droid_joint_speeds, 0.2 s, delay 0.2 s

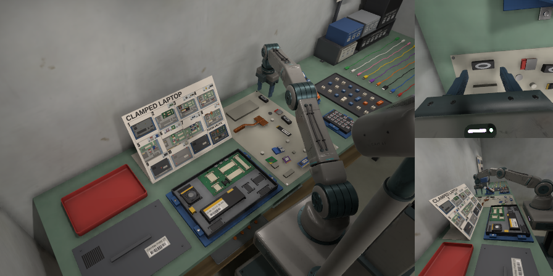R joints 24 63 -1 36 1 81 62, 703 -295 59, 0 0 -100, -100 -6 0, 65. Torso joints 440. Base. Camera -131 597 986, 58 -37 -73, -56 -83 -2

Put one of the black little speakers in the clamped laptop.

[0.00, 0.00, 0.00, 0.00, 0.00, 0.00, 0.00, 0.41, 0.000, 0.000, 0.000, 0.00]
